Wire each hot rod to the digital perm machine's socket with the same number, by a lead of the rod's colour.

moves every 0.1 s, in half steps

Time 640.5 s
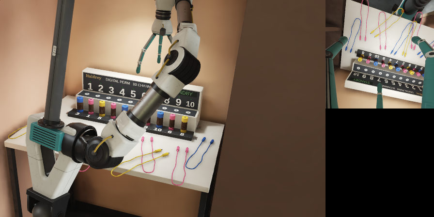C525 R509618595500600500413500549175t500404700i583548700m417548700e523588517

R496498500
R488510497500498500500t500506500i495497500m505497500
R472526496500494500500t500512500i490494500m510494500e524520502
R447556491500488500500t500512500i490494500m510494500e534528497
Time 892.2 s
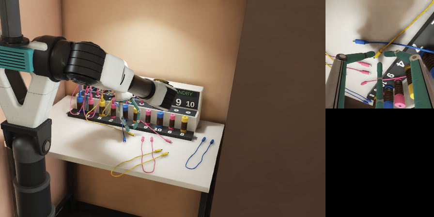C525 R480706625523596488534504594027t500480700i517510700m483510700e511631556

R502504496503510506500
R506512497505518512500
R508524495507524515500
R508530495507520513500
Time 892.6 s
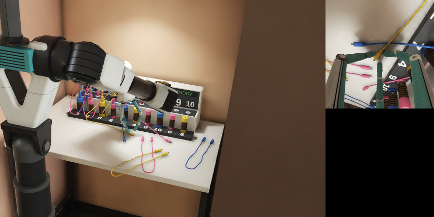C525 R480708625516598489543503590027t500480700i517510700m483510700e513633554

R504528496503514508500
R500522498t500504500i497498500m502499500
Rt500506500i495497500m504498500
Rt500506500
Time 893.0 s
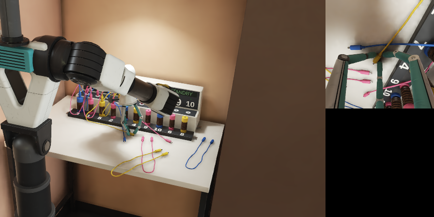C525 R480712625513599489547504588019t500485700i513508699m485509700e513634551

Rt500506500i496498500m504497500
R498502496t500506499i496498500m504497500
Rt500501499i501500500m500499500
Rt500505498i496497499m505497498
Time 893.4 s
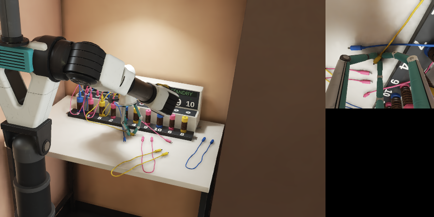C525 R480712625513599489547504588015t500486700i511507699m487508700e513634551

Rt500506498m505496497
Rm505496498
Rm503496499
Ri498496499
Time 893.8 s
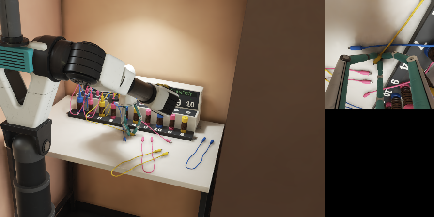C525 R480712625513599489547504588013t500487700i510507699m489508699e513634551

hold
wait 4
R498504496498500498500
R498508496498500496500m501496499
R497516494495498490500
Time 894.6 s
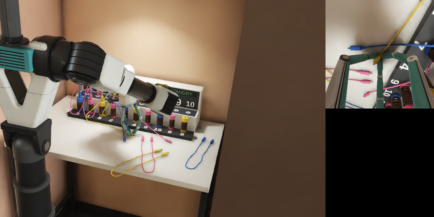C525 R480712625514598489547503588012t500487700i509506698m489507699e513634552

R499522494493498487500
R499526492493498487500
R501528492493500489500i498498500m504497499
hold
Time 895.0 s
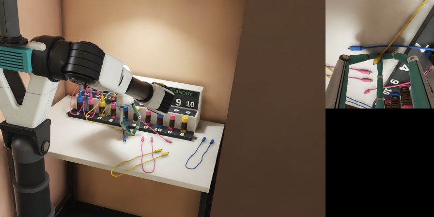C525 R480712625520597486546503589012t500488699i508507697m489508699e510635555

hold
hold
Rt500507499i496495500m507494498
Rt500516495i485489495m518488493
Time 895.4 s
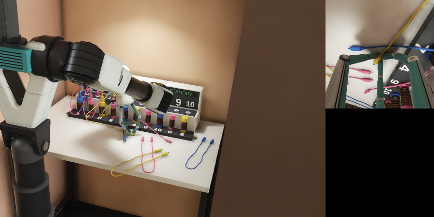C525 R480712625521597486546503589011t500488699i508507697m490508699e509635555

Rt500526489i473482487m529481484
Rt500530487i469479483m531478481
R505516492m528478483
R505504492
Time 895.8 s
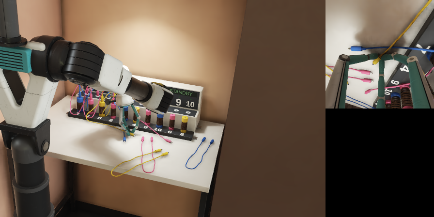C525 R480713625520597485546504589006t500489697i505507696m497508697e509635555

R505486492
R505466492e514484499
R501456494e514480501
R496458498t500522492i479484490m517484490
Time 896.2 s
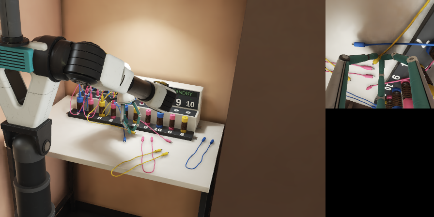C525 R481709624521597485546504588006t500489698i505506696m497508696e511633555

R494474497t500521493i480486491m515485491
hold
hold
hold
hold
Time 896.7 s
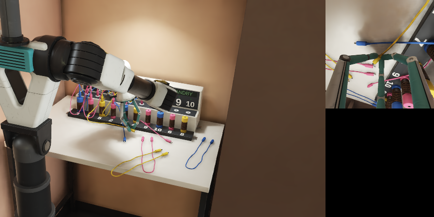C525 R481706624521597485546504589006t500489699i505507697m497508697e511632555

R497482494514508495500
R495462486533520493500
R492432471563538489500
R491406459587554491500
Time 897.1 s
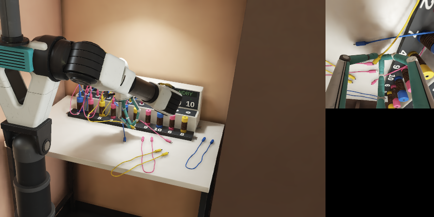C525 R481700623525597504557482580006t500489699i505507697m497508697e516633549

R490392455605562497500t500523491i478484489m517484491
R489388461614564508500t500526489i475482486m521482488e555526368
R492398479617560522500t500529488i471480484m524480486e542530367
R498412504618554532500t500530486i470479482m526480484e529532370
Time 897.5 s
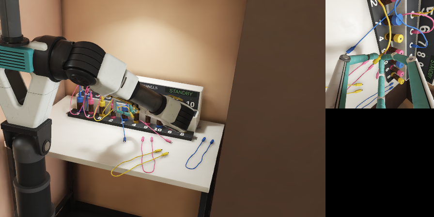C525 R480681621530580552581450530006t500489698i505506697m497508697e526637528

R505432537619546542500e515534375
R513450563618538548500e498542385
R515474582610526552500e468566387
R517498586594514548500e433594396
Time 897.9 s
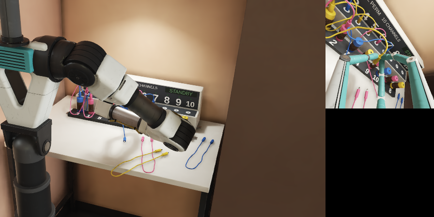C525 R482670634528541587595473482006t500489698i505507697m497508697e526645509

R515522578564506532500e414598422
R516538568533502515500e417582457
R514540551e437556485
R511534537t500522492i478484489m517484491e458534494
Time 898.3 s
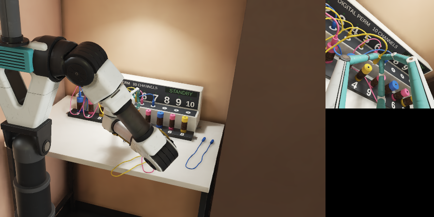C525 R485674646526525593596487477006t500489698i505507697m497508697e512660501

R504520518t500521492i480485490m515485492e478518496
hold
hold
R498498500
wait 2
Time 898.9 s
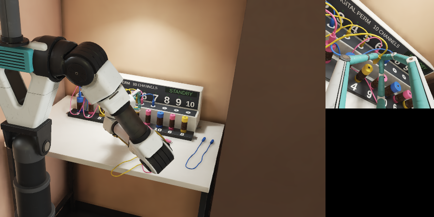C525 R486676647526525593596487477006t500489698i505507697m497508697e509662501

R498504500e495504494
R498514500e485510489
R496524500e477516484
R496528500e473520482
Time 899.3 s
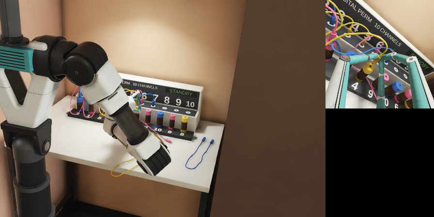C525 R486679647526525593596487477006t500489698i505507697m497508697e506664500

R496528500e473520484
R498526500e473518484
R498520498e473516484
R498516498t500523491i478483488m517484491e475514484
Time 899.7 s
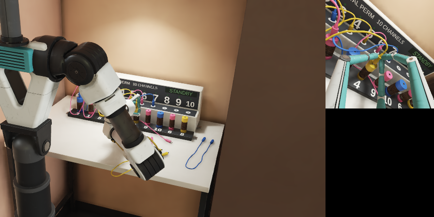C525 R486682648526524593596487477006t500489698i506507697m497508697e501667498

Rt500526489i474481485m519482488e485510489
Rt500529487i470480482m522480486
Rt500530487i468479481m523479486
hold
hold
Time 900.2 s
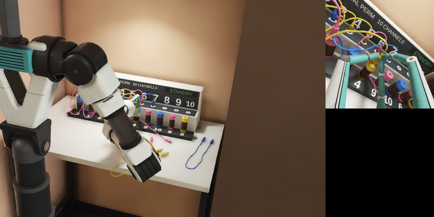C525 R486683648526524593596487476006t500489698i506507697m498508697e499668497

R502512498t500537482i459474473m531474479e495502492
R504516498t500539480i457473471m533473477e487508487
R504520496e479512484
R502524496498500500500e477514484
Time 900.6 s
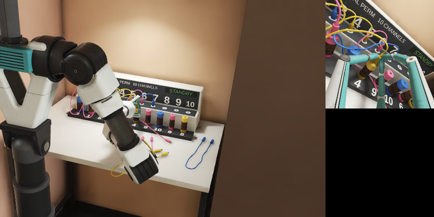C525 R486684647526524594596487477005t500490698i506507697m498508696e497670496

R502522498e475512486
R502524498e475512488
Re481508490
Rt500538481i458472472m536472474
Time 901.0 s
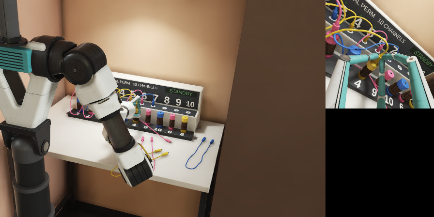C525 R486684647526523594596487477006t500490698i506507697m499508696e493672494

R502522498496500500500
hold
R502522498
hold
R502514498t500535483i461474475m532474477e496502496
R502502498t500533485i463476477m530475479e486506495
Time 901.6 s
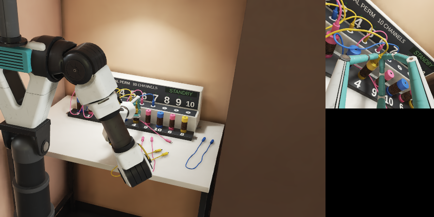C525 R486684647525523594596487477006t500490698i507507697m499508696e493672494

R502496498t500517493i480487491m516487491e482508494
R502496498t500501500i500500501m501500500
Rt500499500i501501500m500501500
Ri502501500m500501500
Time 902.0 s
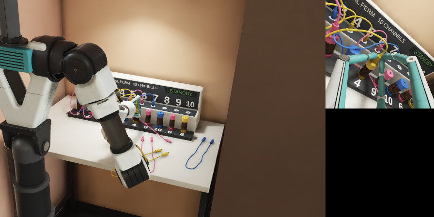C525 R486684647525524594596487477008t500487699i507507698m497508697e490673493

Rt500500499i502501499m499501499
R498496500t500500499i502501500m499501499
Rt500499499i502502500m498502500
hold
R496496496
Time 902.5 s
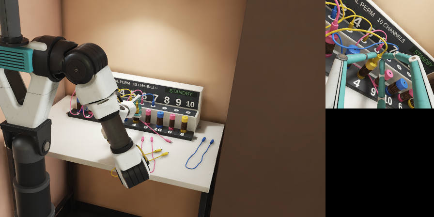C525 R487684647526525593596487477015t500484698i511509698m495510697e490673493

R495492488m499500500e491504487
R490484475t500497501i503500501m493501501e480506472
R485476459t500496501i505500501m490500502e470510457
R481472442t500497501i505500501m491500502e471506443
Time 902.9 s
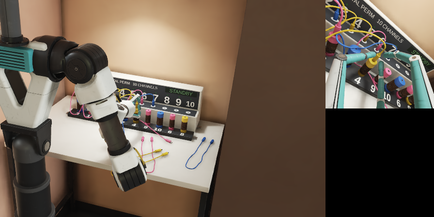C525 R485681643526525594596487477023t500481698i514509698m487511698e488674490

R476472424t500499501m494499502e478500428
R478476424486502501500i502501501e528482452
R483488438460502503500e572470506
R486502457433500506500e588466570
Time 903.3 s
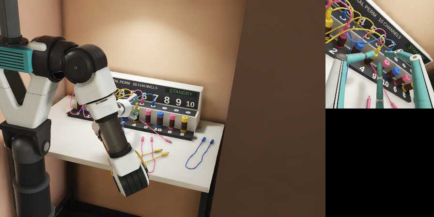C525 R483679631526535590596485478027t500480699i517510699m483510700e490672482

R485520465407496508500e576472625
R479534464389492511500e546476669
R477540462378488514500e519474696
R477544462372486519500e500464707
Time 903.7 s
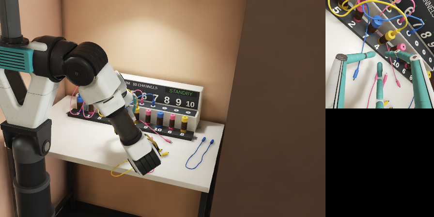C525 R480688623519582554598482492027t500480699i517510699m483510700e499668506

R479540468380484522500e516438690
R482534474392484523500e556400667
R488534477404488522500e578374639
R496546478420492519500e567384606
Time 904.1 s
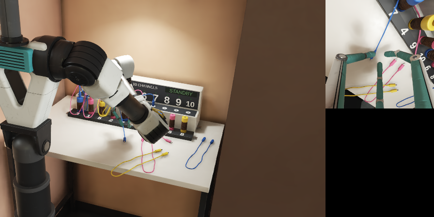C525 R476696617507600503599492508027t500480699i517510699m483510700e505655536

R498558478438496519500e540414576
R497556484461498513500e520450542
R495544490e512474519
R496526496e508488505
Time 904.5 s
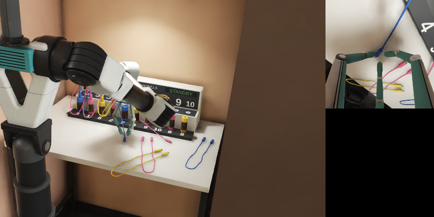C525 R476706612500596473599503511027t500480699i517510699m483510700e510643546

hold
hold
hold
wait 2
R499506494500508500500
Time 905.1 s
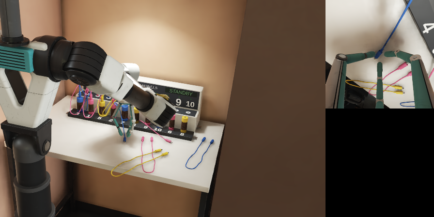C525 R476707612500596474599503511027t500480699i517510699m483510700e510643546

R499518492500514500500e511496491
R501534492e517490491
R501542494e518482498
R498540498e514484501
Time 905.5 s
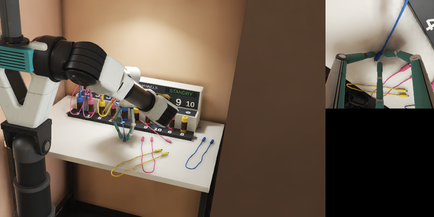C525 R476711611498596474600503505026t500480699i516510699m483510700e512642545

R498532498500502500500t500502500i499499501m503498500e510488501
R497528492t500505500i501499503m505497500e506496499
R497526490
Ri503498504m505497500
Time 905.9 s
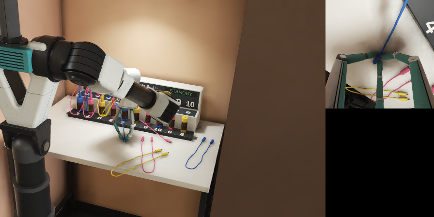C525 R476713612497597475600504504016t500483699i508508696m487508700e514639546

Rt500503501i503498503m505497500
Rt500498501i503498503m501499500
Rt500504499i500497501m507495497
Rt500515495i486489494m521487490
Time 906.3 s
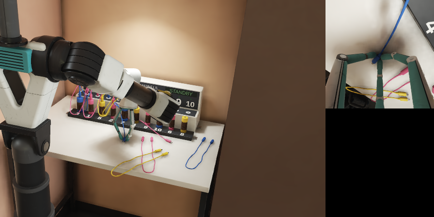C525 R476713612497597475600504504011t500483698i506505697m491506700e514639546

Rt500526490i475483486m533481482
Rt500529489i473482484m532481481
hold
Rt500527490
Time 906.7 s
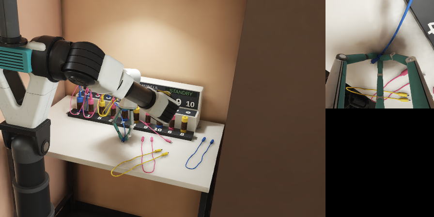C525 R475713612497597475600505504005t500485697i503504695m495504697e514639546

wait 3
R503512492
R503502492
R503484492e514482499
R503464492e524464504
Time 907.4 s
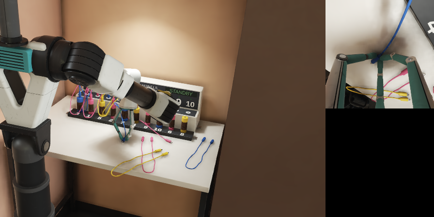C525 R476713611497596474600504504005t500486697i503505696m495504697e514639546

R498454496e525458508
R496458498t500519494i482487491m522485488e521462508
R496474498t500517495i484488492m521486489
Rt500518494
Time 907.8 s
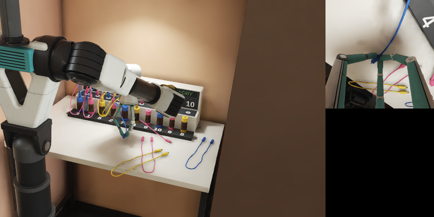C525 R476707611498596474600503504005t500485698i503505696m495504697e518633547

Rm521486489
hold
hold
R496508500
R496518500
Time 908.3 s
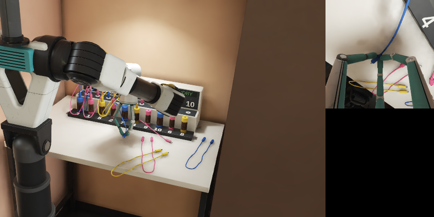C525 R476707611498596474600503504005t500485698i503505696m495504698e518632547

R496526498
R498526498t500514495i488491494m516490492
R498518498t500505499i496497499m505496498
Rt500499500i501500500m499500500
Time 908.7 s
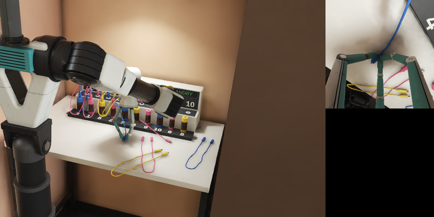C525 R476711611498596474600503504007t500484698i504505696m494505698e517634547

Rt500499500i501500500m499500500
Rt500499500i501501500m499501500
Rt500498500i502501500m498501500
Rt500494500i507504501m493503500
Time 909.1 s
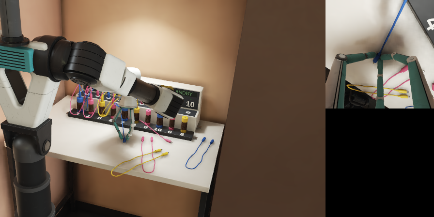C525 R476711611498596474600503504011t500482698i505506696m493506698e517634547

Rt500487501i516507502m484508501
Ri516507502m485507501
Rt500495501i511505502m490505501
Rt500501500i506502501
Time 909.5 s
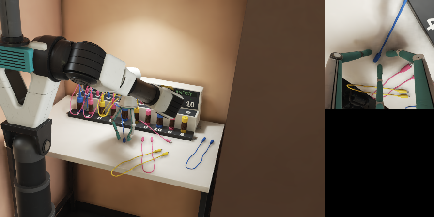C525 R476711611498596474600503504042t500471699i521513698m476514699e517634547

Rt500501500i506502501
Ri506502502
Ri506503502
Ri507503502m499500500
Ri508503502
R498498500
R498488500i508504502
R498478500i509504502
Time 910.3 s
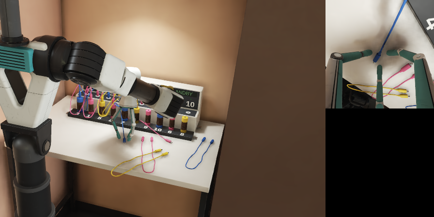C525 R476711611498596474600503504045t500471699i524514699m475514699e517634547

R498470498
R498466498t500502500i497498500m503499500
R498474498t500504500i489494499m504498500
Rt500504500i487493499m504498500
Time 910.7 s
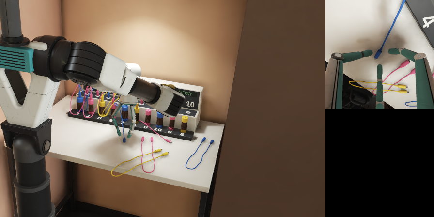C525 R476706611498597474600503504042t500473699i526514700m477513699e518632547

Rt500504500i494497499m504498500
Rt500504500i496498499m504498500
Rt500504500i498499500m503498500
Rt500503499i493497498m505497498
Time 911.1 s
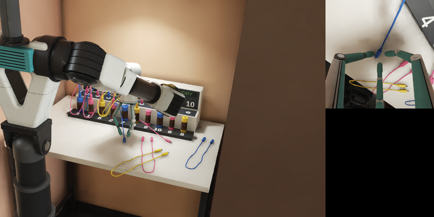C525 R476706611498596474600503504029t500479699i518510699m482510699e518632547

Rt500512496i482490494m516490494
Rt500502500i496498499m504498499
Rt500509498i491495497m510494497
Rt500494503i511506504m490506504
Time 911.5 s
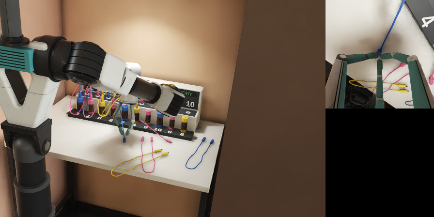C525 R476706611498596474600503504009t500486698i507505696m492505696e518632547

hold
hold
R498494498t500495501i506503501m495503501
Rt500491500i509505500m492505500
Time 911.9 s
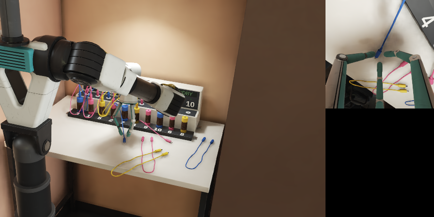C525 R476705611498596474600503504027t500480700i517510700m483510700e518632547

R498494500t500491500
Rt500503499i498499499m502499499
Rt500514498i485492497m514492497
Rt500502500i499499500m501499500
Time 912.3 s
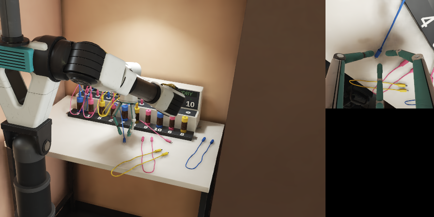C525 R476705611498596474600503504035t500476699i521512699m479512699e518632547

Rt500500501i500500501m500500501
Rt500498501
hold
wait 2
R497504494500498500500
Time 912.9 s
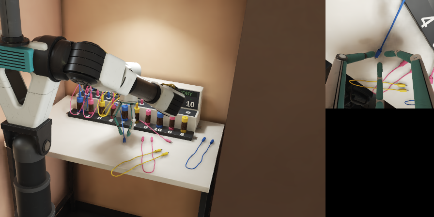C525 R476705611498596474600503504028t500480700i518510699m482510699e518632547

R495512492500496500500
R495526488
R495534490502496500500
R497542492502496500500
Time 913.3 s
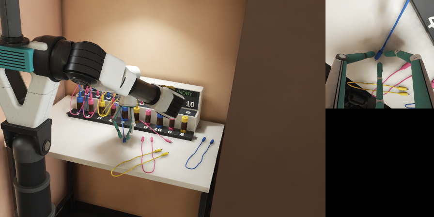C525 R476709610498596474600504506028t500480700i518510699m482510699e518634546

R496542496
R498534496
R497530494t500503500i501500502m502499500
Rt500505500i502500503m504497500
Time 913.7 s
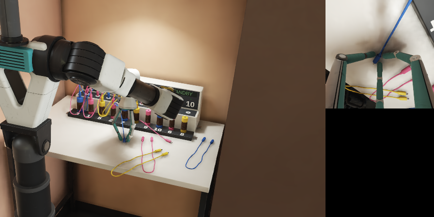C525 R476712610498597476600504508022t500481699i511509696m483510699e517635546

R497526490
Ri503499503m504498500
Rt500503501m504498500
Rt500503501i503499504m504498500
